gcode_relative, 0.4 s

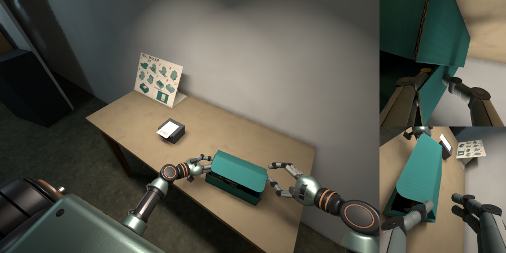R 511 -114 218, 48 71 -51, 64 11 76, 30, tips 0 -24 145, 12 23 147, -12 23 147. L 545 114 105, 78 -56 -26, 53 83 -18, 0, tips 0 7 145, 12 -8 147, -12 -9 147. Base. Camera 125 35 750, 63 31 -71, 43 -90 0

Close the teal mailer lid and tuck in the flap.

T1 G91 G1 X-7.4 Y30.9 Z-13.0 A2.7 B30.8 C-10.2 S30.0
T2 G91 G1 X0.0 Y0.0 Z0.0 A0.0 B0.0 C0.0 S0.2
T2 M100 (thumb) 0.0 0.9 0.3
T2 M100 (index) 0.0 1.0 -1.0
T2 M100 (middle) 0.0 1.3 -1.7
